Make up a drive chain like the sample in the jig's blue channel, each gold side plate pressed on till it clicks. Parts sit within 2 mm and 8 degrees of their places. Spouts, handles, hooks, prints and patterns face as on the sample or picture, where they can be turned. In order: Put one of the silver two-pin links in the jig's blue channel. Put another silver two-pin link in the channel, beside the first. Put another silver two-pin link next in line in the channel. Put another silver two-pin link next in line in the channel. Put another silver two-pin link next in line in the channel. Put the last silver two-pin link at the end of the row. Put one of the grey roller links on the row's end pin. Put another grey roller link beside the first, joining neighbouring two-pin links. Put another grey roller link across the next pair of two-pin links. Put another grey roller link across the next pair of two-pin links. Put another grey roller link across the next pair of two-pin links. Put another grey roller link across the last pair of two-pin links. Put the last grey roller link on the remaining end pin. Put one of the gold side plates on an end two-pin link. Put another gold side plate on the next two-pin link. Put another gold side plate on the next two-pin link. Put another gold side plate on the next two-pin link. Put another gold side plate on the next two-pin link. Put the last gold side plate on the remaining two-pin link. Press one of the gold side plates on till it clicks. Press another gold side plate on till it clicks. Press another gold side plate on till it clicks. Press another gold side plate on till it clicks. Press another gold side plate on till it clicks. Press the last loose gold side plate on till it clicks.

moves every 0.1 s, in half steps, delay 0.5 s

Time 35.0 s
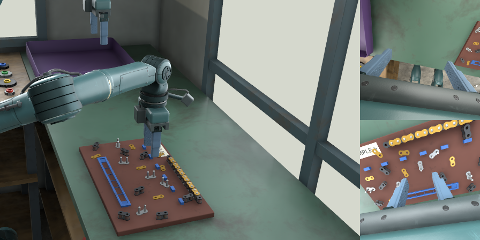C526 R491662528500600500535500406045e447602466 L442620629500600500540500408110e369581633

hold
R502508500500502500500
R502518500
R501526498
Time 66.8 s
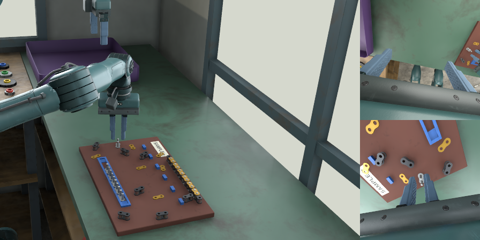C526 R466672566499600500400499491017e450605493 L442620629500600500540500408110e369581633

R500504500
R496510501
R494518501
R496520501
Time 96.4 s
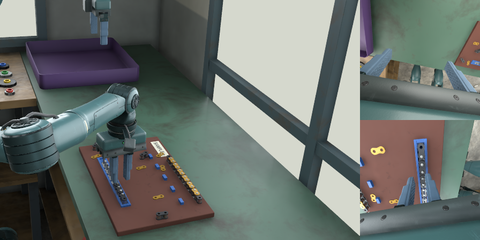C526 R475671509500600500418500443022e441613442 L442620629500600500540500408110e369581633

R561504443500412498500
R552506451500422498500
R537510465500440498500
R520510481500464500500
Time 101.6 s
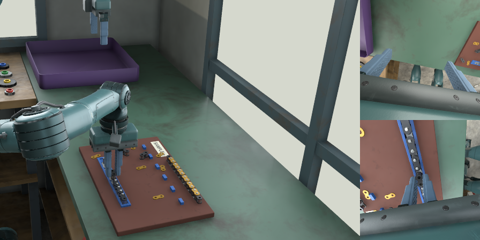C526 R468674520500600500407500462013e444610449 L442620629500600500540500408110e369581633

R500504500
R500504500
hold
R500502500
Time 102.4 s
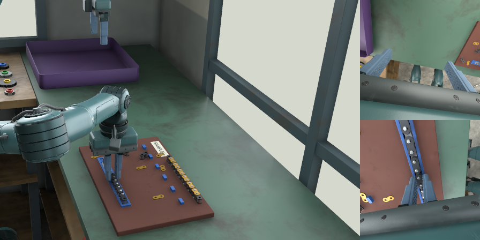C526 R468677520500600500407500462013e444611449 L442620629500600500540500408110e369581633

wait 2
R500494500
R500488500
R502480500
R502478501500500500503
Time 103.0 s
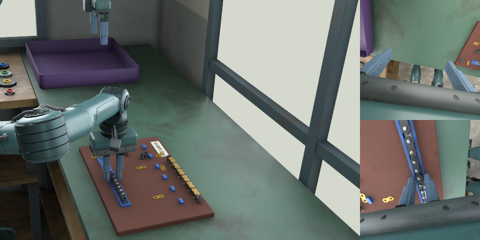C526 R468677520500600500407500462019e444611449 L442620629500600500540500408110e369581633

R507478513500512500500
R517480529500532500500
R535486562500560500500e520474567
R554492592500584500500e528472604
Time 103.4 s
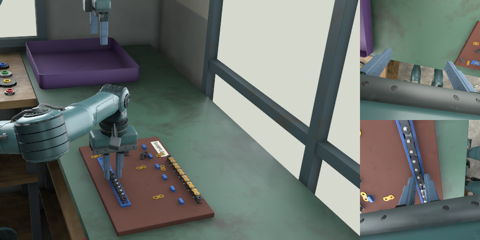C526 R468675520500600500407500462019e444611449 L442620629500600500540500408110e369581633

R565496610498598499500
R565500612500598498500
R552508591500582498500
R534514560501560498500
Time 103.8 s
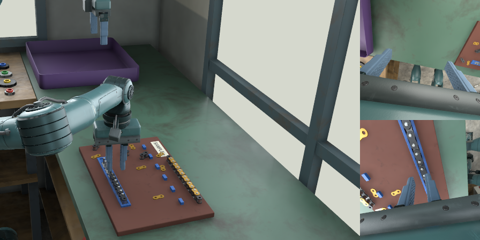C526 R470671524500600500403500477022e445609452 L442620629500600500540500408110e369581633

R517512529501532498500
R507504511502512500500
R502500501500502500500
hold
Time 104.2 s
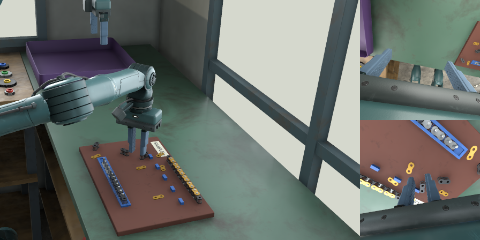C526 R483671548499600500412500547022e451605481 L442620629500600500540500408110e369581633

R500502500
R498508500
R494514501
R496520501
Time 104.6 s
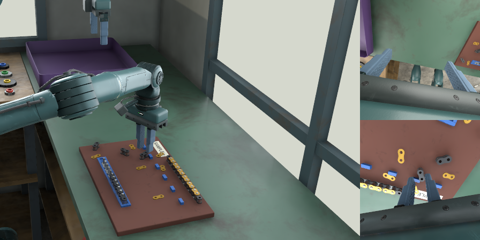C526 R486672552500600500420500560022e452606485 L442620629500600500540500408110e369581633

R498522500500500500478
R500516500
R500508500
hold
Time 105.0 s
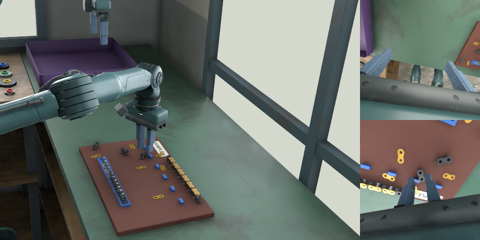C526 R485673552500600500420500560022e452607486 L442620629500600500540500408110e369581633

hold
R500494500
R500484500
R500470502
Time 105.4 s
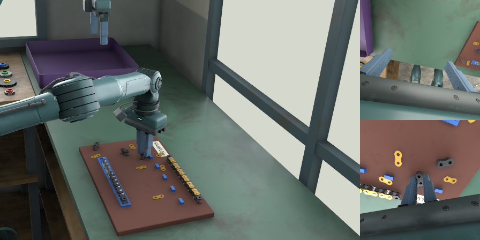C526 R485676552500600500420500560013e452608486 L442620629500600500540500408110e369581633

R500464500
R492468492500488500500
R483480479500472500500e492482475
R468488460500452500500
R454492445500436502500
R446494437500426502500
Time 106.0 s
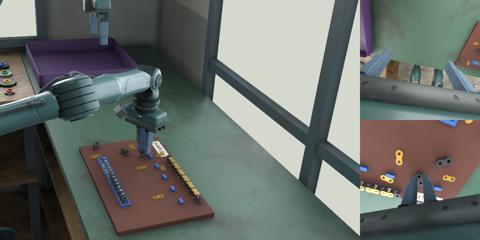C526 R485673552500600500420500560013e452607485 L442620629500600500540500408110e369581633

R446496435500424502500
R446500437500426500500
R447504438500428500500
R460508452499442502500e486508448
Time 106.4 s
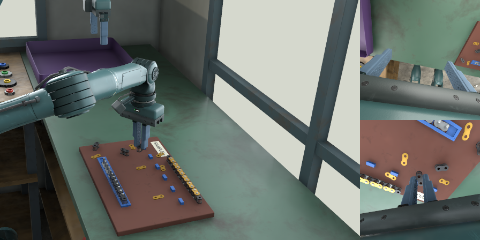C526 R482668548500600500410500544013e450604480 L442620629500600500540500408110e369581633

R474510469499460502500
R489510488498480500500
R497510497
R500506500
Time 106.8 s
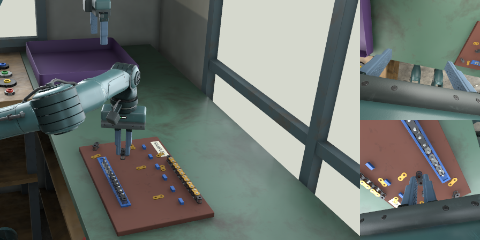C526 R469668533501600501401501486013e447606459 L442620629500600500540500408110e369581633

hold
hold
hold
R500502500
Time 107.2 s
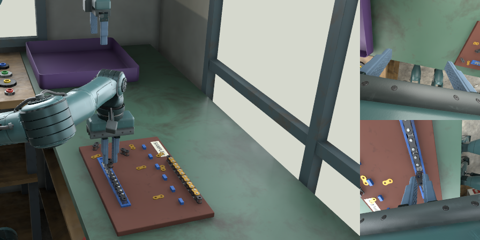C526 R465670528500600500408500461013e446607455 L442620629500600500540500408110e369581633

R500504500
R500508500
R500510500
R500512500
R500512500
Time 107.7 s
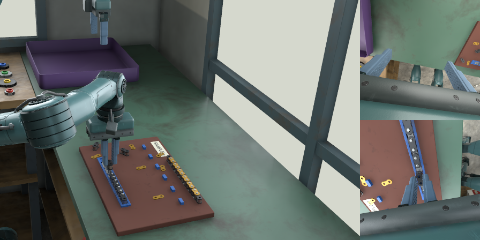C526 R465670528500600500408500462013e446607455 L442620629500600500540500408110e369581633

R500512500
R500512500
R500512500
hold
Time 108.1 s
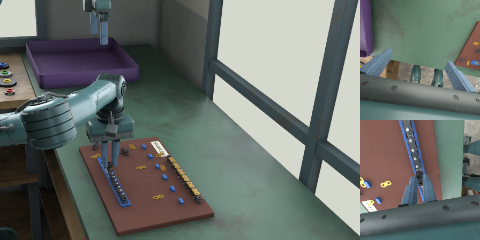C526 R465672528500600500408500462013e446607455 L442620629500600500540500408110e369581633

R498502499
R498502499
R500506500
R500506500500502502500
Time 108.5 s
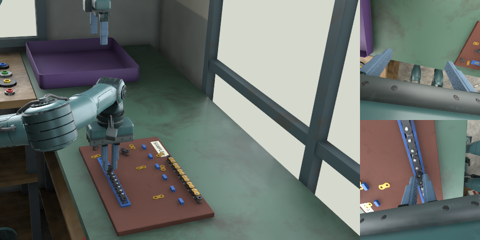C526 R465675528500600500408500462013e447609455 L442620629500600500540500408110e369581633

hold
hold
R500502500500500500510
R500502500500500500506
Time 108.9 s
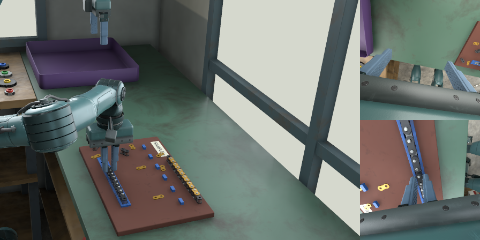C526 R465676528500600500408500462013e447609455 L442620629500600500540500408110e369581633

hold
hold
R500494500
R500484500
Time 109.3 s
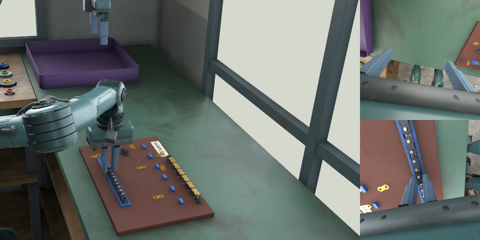C526 R465676528500600500407500463013e447609455 L442620629500600500540500408110e369581633

R501474506500496500503
R505476519500488500500
R511484539500476500500
R520492567500460500500
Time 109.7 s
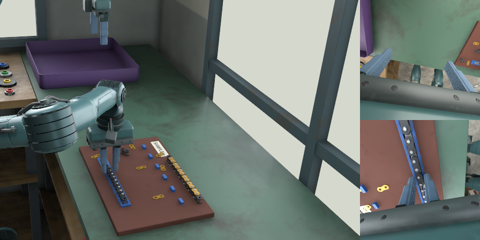C526 R465676528500600500407500463019e447609455 L442620629500600500540500408110e369581633

R527494588500450500500e523494589
R527498598500446500500
R525502591500450500500
R517510566500462500500
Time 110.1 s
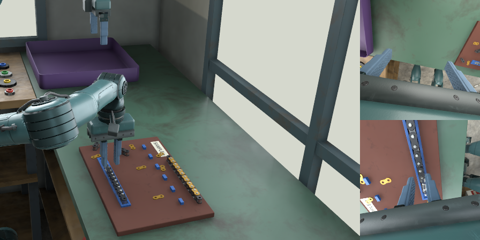C526 R466671531500600500411500455022e447607459 L442620629500600500540500408110e369581633

R511512537501476498500
hold
hold
R502500500500500500500
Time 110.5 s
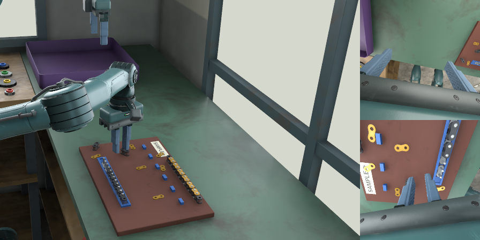C526 R470670548499600500430499429022e451607473 L442620629500600500540500408110e369581633

hold
R500500500
R498502500
R496512501
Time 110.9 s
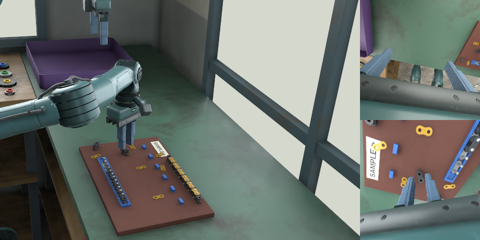C526 R472672555500600500441500419022e453609483 L442620629500600500540500408110e369581633

R494520501
R496524501
R500522500500500500478
R500514500
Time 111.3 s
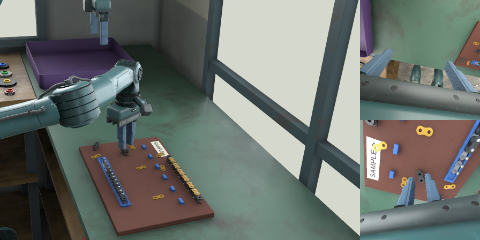C526 R472672555500600500442500419022e453609483 L442620629500600500540500408110e369581633

R500506500
hold
hold
hold
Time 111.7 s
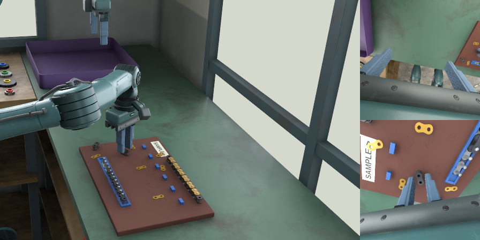C526 R471676556500600500441500419022e453611483 L442620629500600500540500408110e369581633

hold
R500492500
R500482500
R500468502
R497464495500506500500
R481468461500532500500e488474458
R464478424500558500500e481470420
